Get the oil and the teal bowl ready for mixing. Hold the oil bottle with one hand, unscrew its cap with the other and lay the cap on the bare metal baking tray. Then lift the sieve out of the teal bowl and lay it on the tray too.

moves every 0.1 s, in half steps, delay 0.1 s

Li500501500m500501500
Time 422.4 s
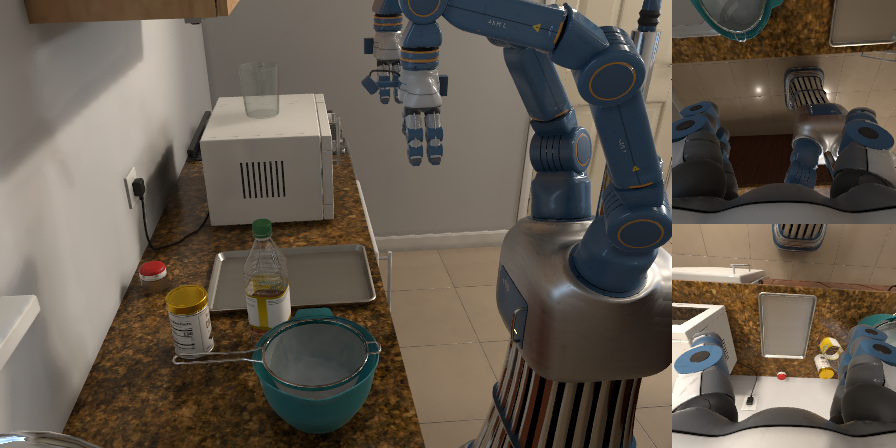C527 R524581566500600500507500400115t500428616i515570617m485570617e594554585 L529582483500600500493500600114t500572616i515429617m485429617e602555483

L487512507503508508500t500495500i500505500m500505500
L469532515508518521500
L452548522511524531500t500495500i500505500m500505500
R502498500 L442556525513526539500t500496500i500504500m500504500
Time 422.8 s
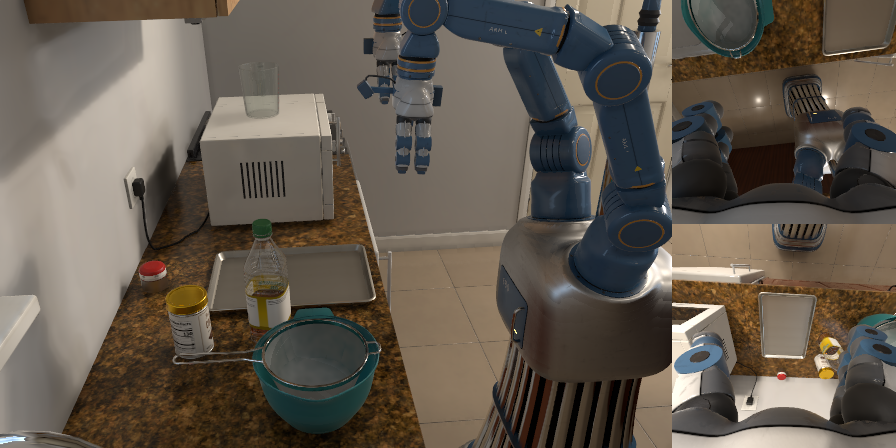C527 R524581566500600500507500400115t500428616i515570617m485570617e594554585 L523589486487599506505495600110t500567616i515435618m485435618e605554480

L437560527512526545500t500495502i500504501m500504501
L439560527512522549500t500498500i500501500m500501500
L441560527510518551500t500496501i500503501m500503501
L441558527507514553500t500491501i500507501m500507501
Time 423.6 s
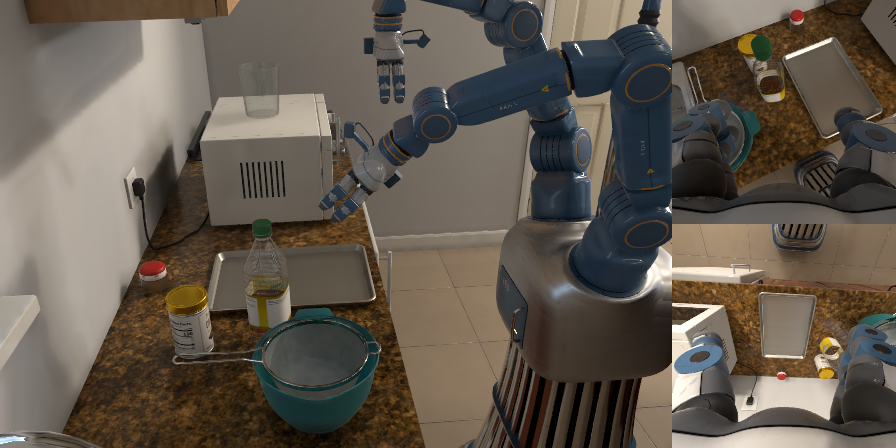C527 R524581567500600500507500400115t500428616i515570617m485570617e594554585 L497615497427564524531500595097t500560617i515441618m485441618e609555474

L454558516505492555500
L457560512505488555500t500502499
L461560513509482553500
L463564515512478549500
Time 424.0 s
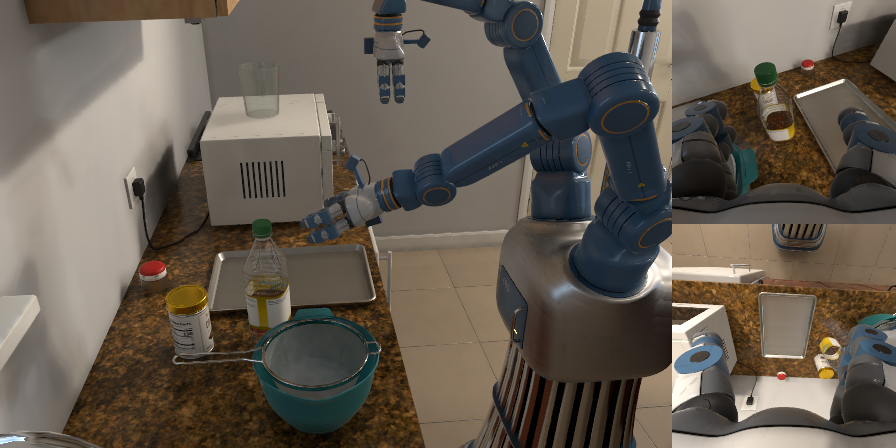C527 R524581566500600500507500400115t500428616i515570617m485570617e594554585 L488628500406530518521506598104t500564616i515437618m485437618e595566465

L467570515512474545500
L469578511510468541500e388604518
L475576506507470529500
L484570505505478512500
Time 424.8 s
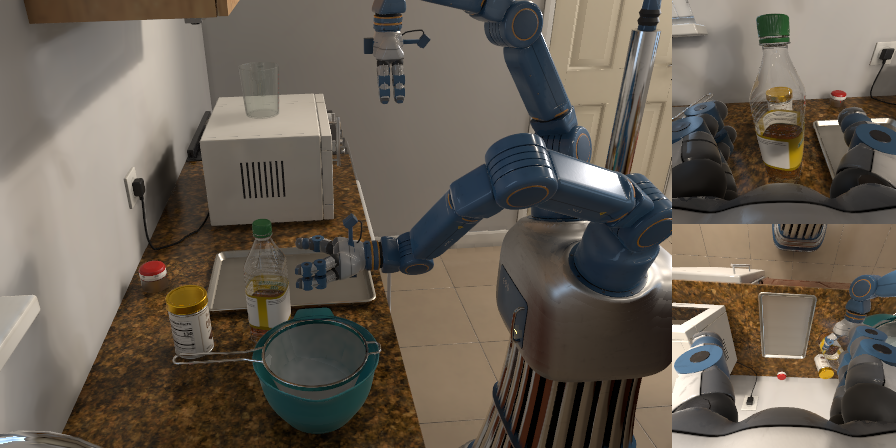C527 R524581566500600500507500400115t500428616i515570617m485570617e594554585 L480650503400500494494500600104t500564616i515437618m485437618e569593468

R500500500500502500500 L496504500
R499504494500516500500t500505500i500494500m500494500 L476516494t500499500
R497506486500534500500t500511500i500488500m500488500 L455528486t500494501i500504501m500504501
R494508481500550500500t500511500i500489500m500489500 L441530485500498500500t500498500i500501500m500501500
R492510479500564500500t500510499i500490499m500490499 L437524488t500498500i500501500m500501500
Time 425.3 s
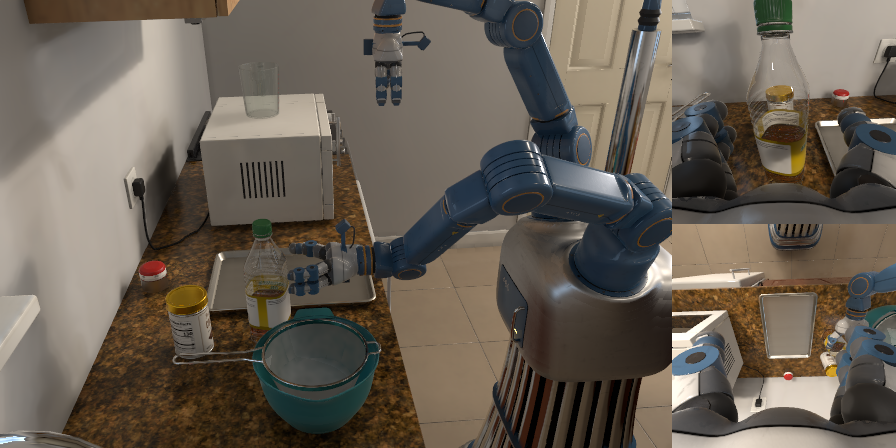C527 R523582564500600500483500401101t500437617i515561618m485561618e593554583 L471655500400500493493500600100t500561617i515439618m485439618e566599470

R492510477500570500500t500510499i500490499m500490499 L442516495t500492501i500507501m500507501
R492510477500570500500t500511500i500489500m500489500 L454510496t500497499i500503499m500503499
R492512473500568500500t500511500i500488500m500488500 L476504498t500497499i500503499m500503499
R493514471500568500500t500512500i500488500m500488500 L494500501t500498499i500502499m500502499
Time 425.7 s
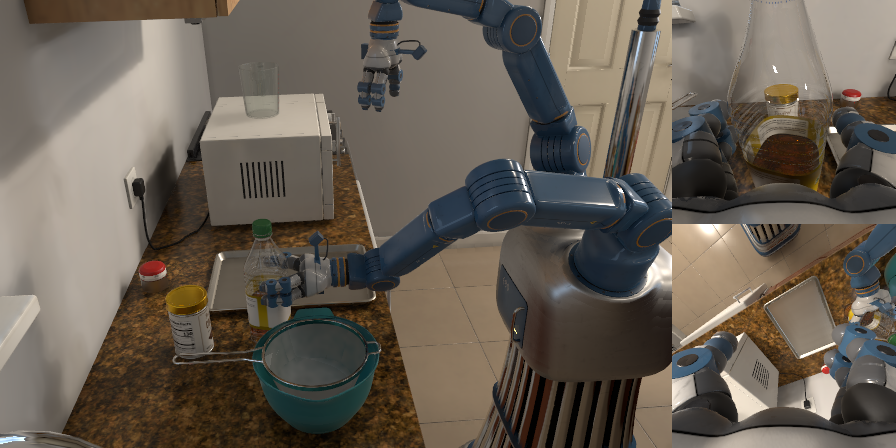C527 R521584560500600500441500419082t500447616i515551617m485551617e591556578 L461658499400500493493500600092t500557617i515443618m485443618e562606472

R491514471500570500500t500511500i500488500m500488500 Lt500496500i500504500m500504500
R491514471500570502500t500502500i500498500m500498500 Lt500495500i500505500m500505500
R491514471500570500500t500509499i500493499m500493499 Lt500495500i500505500m500505500
R491514469500570500500t500504500i500496500m500496500e491516467 Lt500495500i500505500m500505500
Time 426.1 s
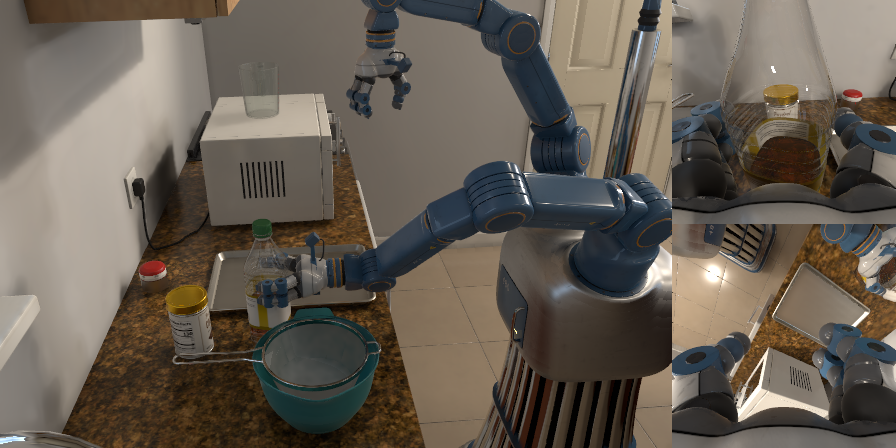C527 R519588553500600500408500460063t500456616i515541618m485541618e589558573 L461658500400500493493500600085t500554616i515446618m485446618e562606472

R489516469500570500500t500506499i500495499m500495499e491518465 L500498500t500495500i500505500m500505500
R491516469500570500500t500512497i500489498m500489498 Lt500501500i500505500m500505500
R491516471500570500500t500501500i500499500m500499500 L498498498t500501500i500505500m500505500
R490516473500570500500 Lt500495500i500503500m500503500
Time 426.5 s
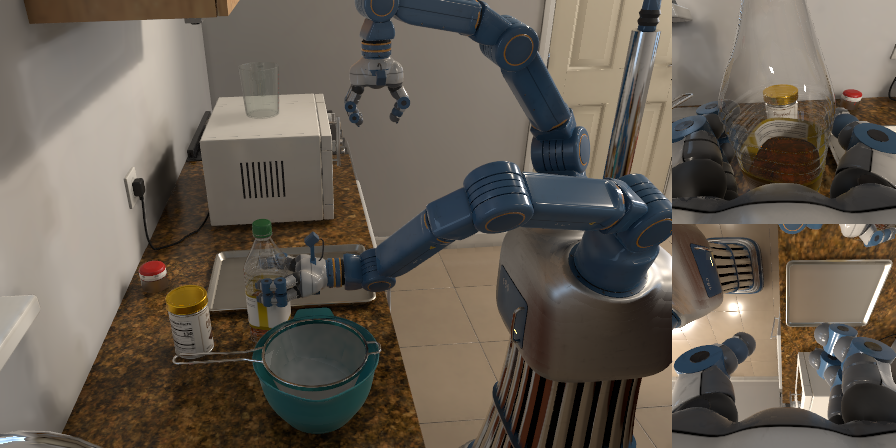C527 R516592545500600500402500519045t500466615i515534616m485533616e586562566 L461658500400500493493500600078t500552616i515451617m485451617e562606472

R491516471500570502500i500504501m500504501 Lt500485499i500508500m500508500
R491518471500568502500 L500498500t500477497i500513499m500513499
R491518471500568500500 L500486500t500477496i500516498m500516498
R491516471500570500500t500499500 L504474500t500477495i500518497m500518497
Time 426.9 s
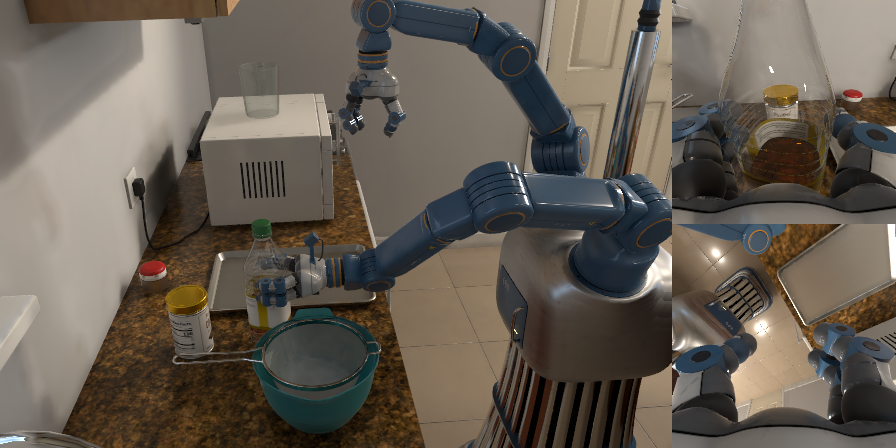C527 R514595540500600500421500561052t500462616i515537617m485537617e584566561 L460658500400500493493500600073t500548616i515452617m484452617e563605472

R491518471500570500500 L517462510i501519497m501519497
R492518473500570500500 L534462519t500478495i502520497m502519497
R494518475500570500500 L554472529
R492518475500570502500 L567488534
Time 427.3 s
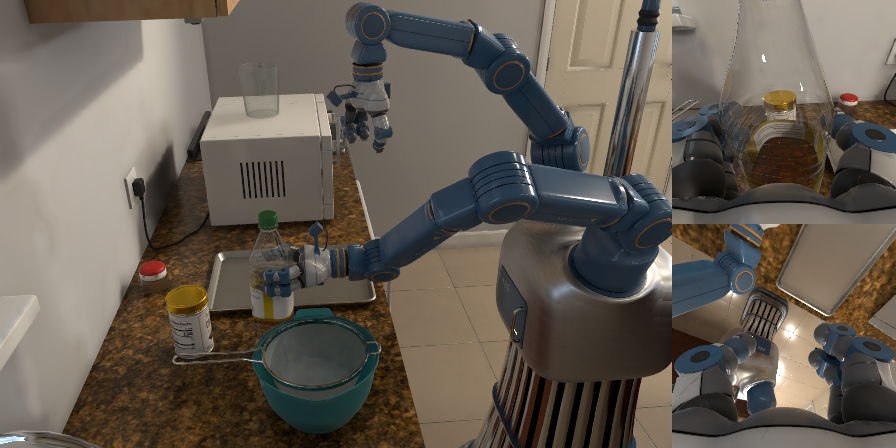C527 R511599534501600500463500593053t500461616i515537617m485537617e580571556 L465652502400500493493500600071t500546616i514453617m484453617e565598472

R492516477500570502500 L573496539
R494516479500570500500 L575496539
R496516482500570500500 L575496539
R495514484500570500500 L575496541
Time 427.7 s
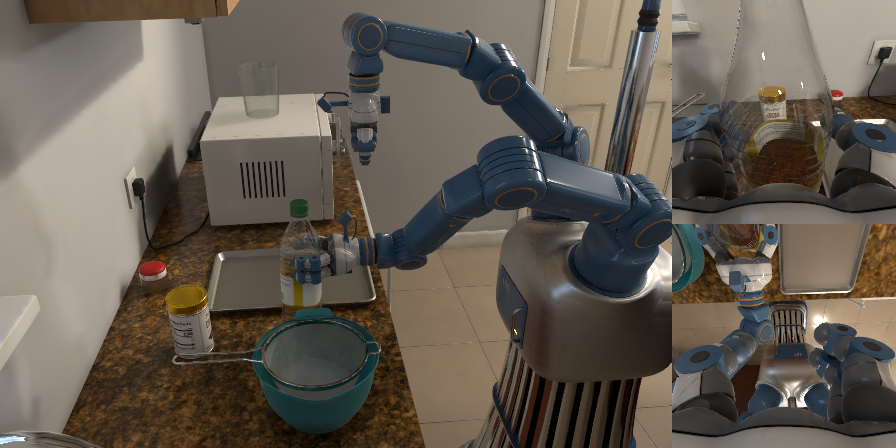C527 R510603529501600500515500599053t500461616i515537617m485537617e578575553 L481651510400500493493500600070t500546616i515453617m484453617e567593473

R497512484500570500500 L575496541
R497510486500568502500 L573496539
R497510490500556502500 L567496536
R499508492500542500500 L557496531
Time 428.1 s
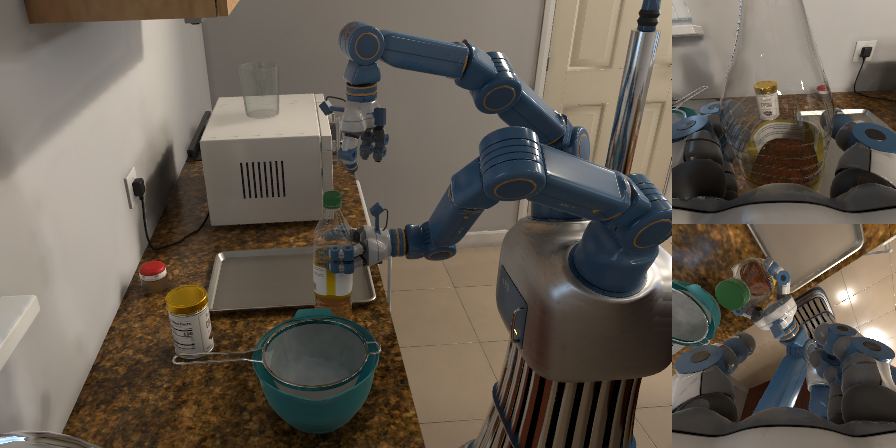C527 R508606525500600500562500578053t500461616i515537617m485537617e577578551 L497651518400500493493500600070t500546616i515453617m484453617e567591476

R500504496500522500500 L546496524
L534496519
L519498510
hold
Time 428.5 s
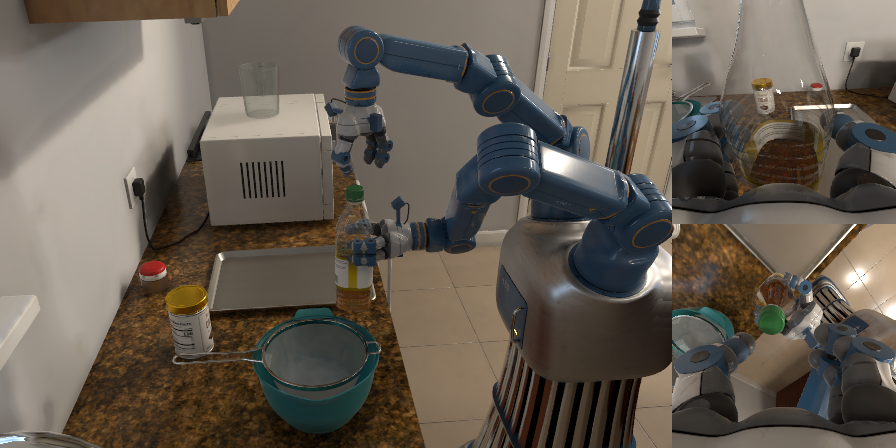C527 R508607525500600500572500569053t500461616i515537617m485537617e576578550 L506651523400500493493500600070t500546616i515453617m484453617e566591478

L502498500
hold
hold
hold
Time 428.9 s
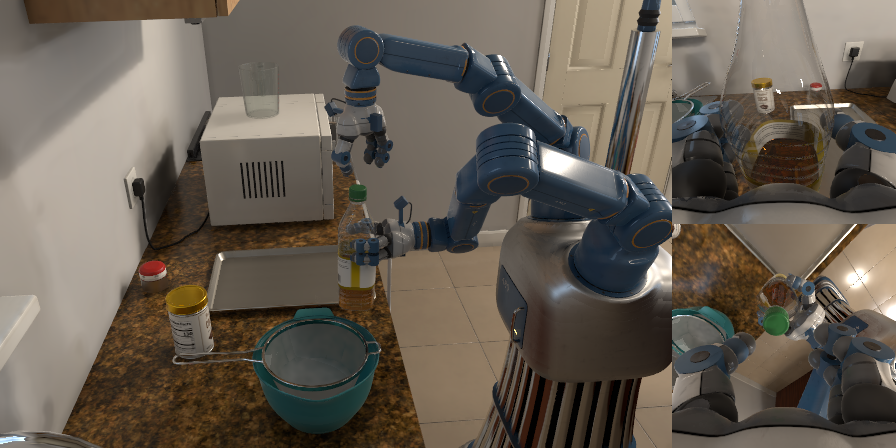C527 R508607525500600500572500569053t500461616i515537617m485537617e576578550 L506651523400500493493500600070t500546616i515453617m484453617e566591478

hold
R504498500 L502496502
hold
hold
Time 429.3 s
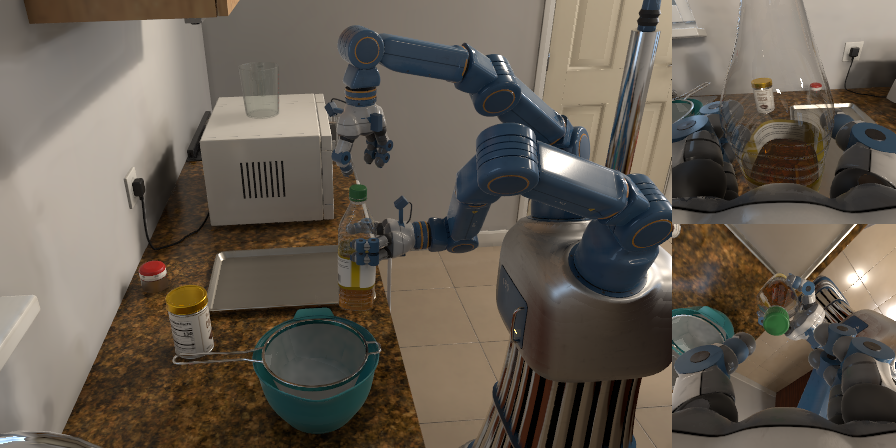C527 R508607525500600500572500569053t500461616i515537617m485537617e577578550 L506651523400500493493500600070t500546616i515453617m484453617e566591478

R502498500
hold
R496508498t500501500i500499500m500499500
R490522495498502500500t500504499i500497499m500497499
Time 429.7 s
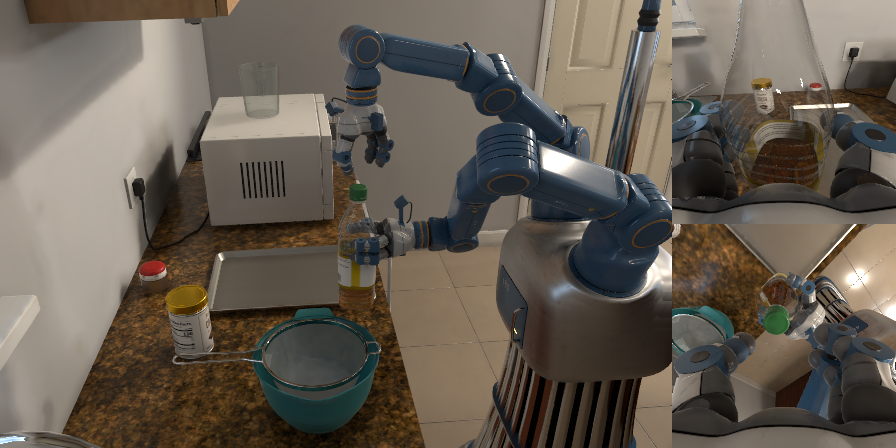C527 R508607524500600500572500569053t500461616i515537617m485537617e576578550 L506650523400500493493500600070t500546616i515453617m484453617e566591478

R487534493t500501500i500499500m500499500e495516488
R490540495500500500500t500505499i500496499m500496499e504510482
R496538498t500504500i500496500m500496500e511502485
R500532500
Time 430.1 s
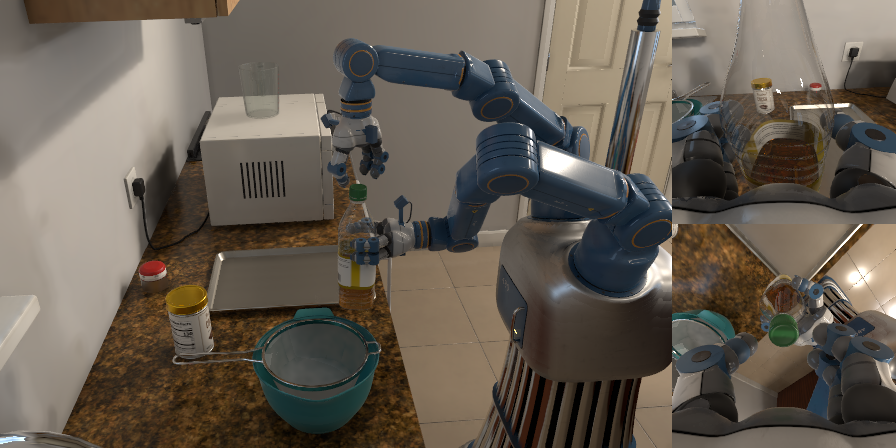C527 R506615523501600500573500569048t500464615i515535617m485535617e577581547 L506651523400500493493500600070t500546616i515453617m484453617e566591478

R502522500t500504501i500496501m500496501
Rt500504501i500496501m500496501
R502500500t500504500i500496500m500496500
Rt500505500i500495500m500495500
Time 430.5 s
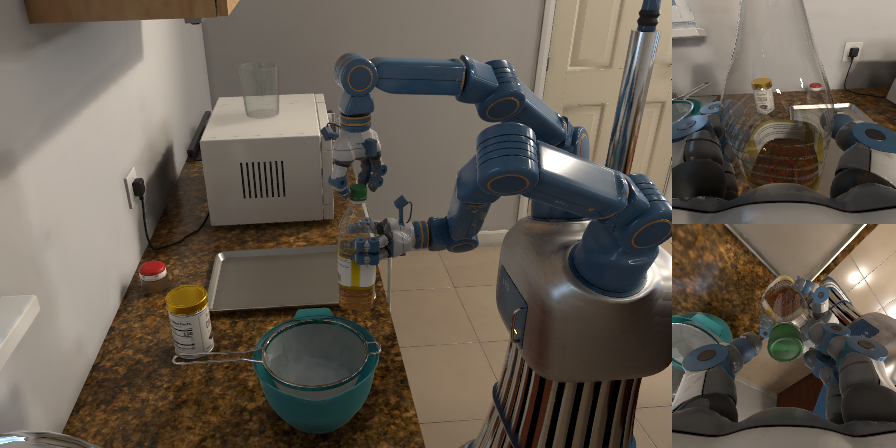C527 R506619523500600500572500569040t500469616i515531618m485531618e578580546 L506650523400500493493500600070t500546616i515453617m484453617e566591478

Rt500505500i500495500m500495500
Rt500505500i500495500m500495500
Rt500505500i500495500m500495500
Rt500500499i500495500m500499500
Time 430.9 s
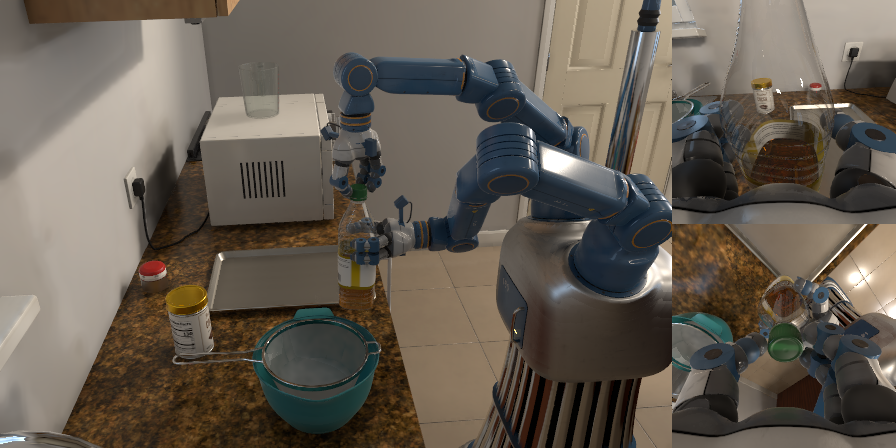C527 R506619523500600500573500569030t500473616i515526618m485527618e578580546 L506650523400500493493500600070t500546616i515453617m484453617e566591478

Rt500499500i500495500
Ri500495500m500500499
Ri500494500
Rt500508497i500495497m500493497
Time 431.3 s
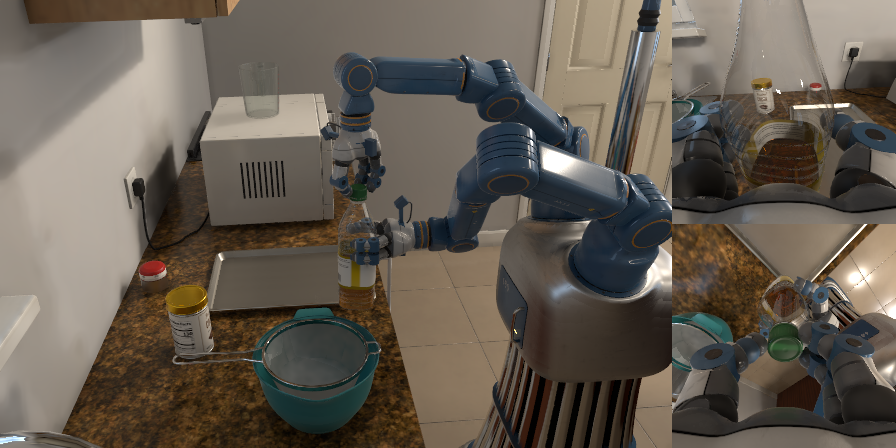C527 R506619523500600500573500569029t500472616i515522618m485527618e578580546 L506651523400500493493500600070t500546616i515453617m484453617e566591478

Rt500514494i500491495m500488496
Rt500510495i499495496m500491497
Rt500510495i499494496m501491497
R502498500500490500500t500512494i499491495m501488495
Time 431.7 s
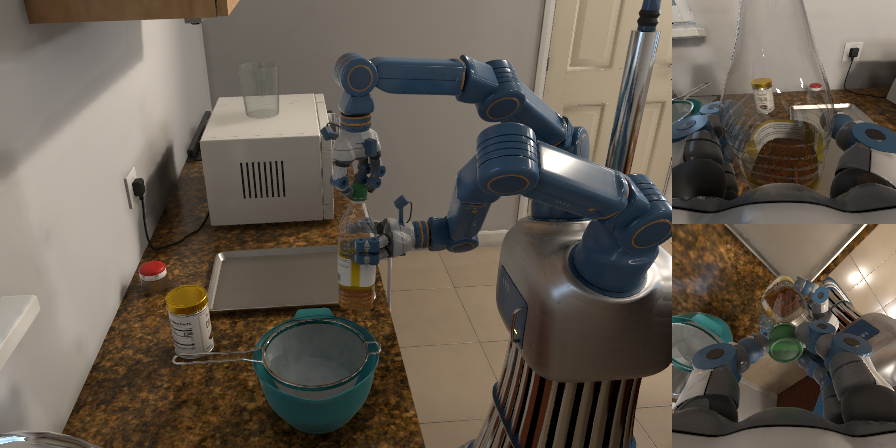C527 R506619523500600500573500569025t500475615i516520617m484525617e578580546 L506650523400500493493500600070t500546616i515453617m484453617e566591478

R500498500500474502500
R500498498500448502500t500513494m502488495
R502498496500416500500m504488495
R502498496500398500500t500513493i497493497m508486494 L502498500
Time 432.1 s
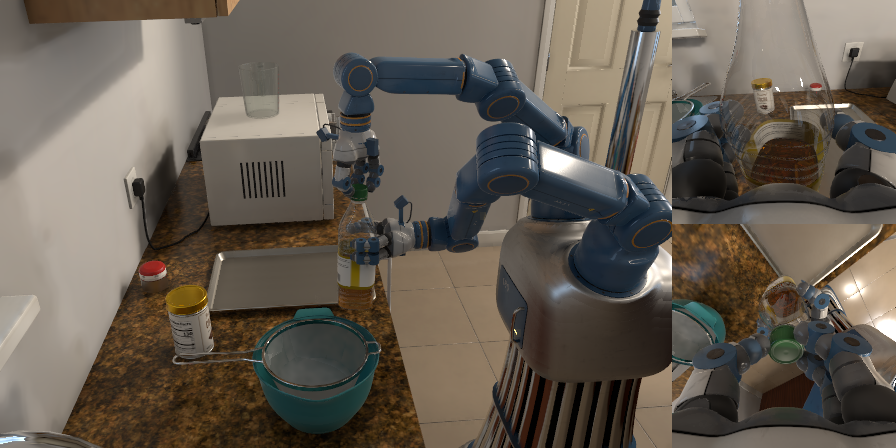C527 R505619523500600500549500587021t500477615i516517615m478524617e577580548 L506650523400500492492500600070t500546616i515453617m484453617e566591478

R502496498500394500500t500514492i497493496m512484492
R504496498500392500500i495492496m516485493
R504498498500392500500t500513492i495490495m518485492
R504498498500392500500t500513493i492488494m520487493
